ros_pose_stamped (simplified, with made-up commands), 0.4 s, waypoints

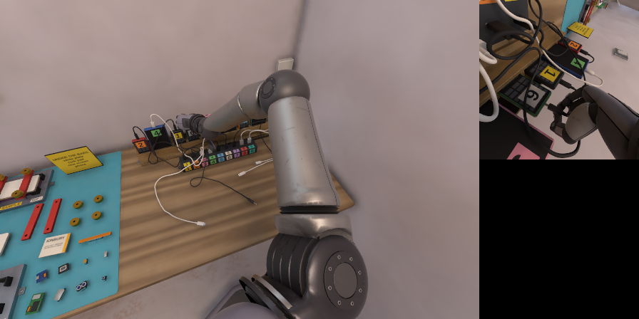R 665 -334 993, 66 -59 -45, 67 74 1, 0, tips 12 35 90, 16 40 92, 5 38 52, -9 36 47. Base. Head -45 51. Camera 105 -56 1487, 45 -44 -78, -70 -71 0
pose: {position: {x: 0.6649, y: -0.3344, z: 0.9929}, orientation: {x: 0.307, y: 0.796, z: -0.185, w: 0.488}}
gripper: {position: 0.0000}
thumb: {thumb_x: 0.0119, thumb_y: 0.0345, thumb_z: 0.0900}
index: {index_x: 0.0164, index_y: 0.0404, index_z: 0.0917}
middle: {middle_x: 0.0055, middle_y: 0.0382, middle_z: 0.0518}
ring: {ring_x: -0.0090, ring_y: 0.0360, ring_z: 0.0465}
base: {forward: 0.0000, left: 0.0000, turn_left: 0.000}
head: {pan: -0.781, tilt: 0.892}

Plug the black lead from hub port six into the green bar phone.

pose: {position: {x: 0.6648, y: -0.3330, z: 0.9979}, orientation: {x: 0.306, y: 0.796, z: -0.185, w: 0.488}}
thumb: {thumb_x: 0.0152, thumb_y: 0.0406, thumb_z: 0.0861}
index: {index_x: 0.0176, index_y: 0.0353, index_z: 0.0857}
middle: {middle_x: 0.0055, middle_y: 0.0370, middle_z: 0.0552}
ring: {ring_x: -0.0090, ring_y: 0.0350, ring_z: 0.0485}
head: {pan: -0.778, tilt: 0.892}
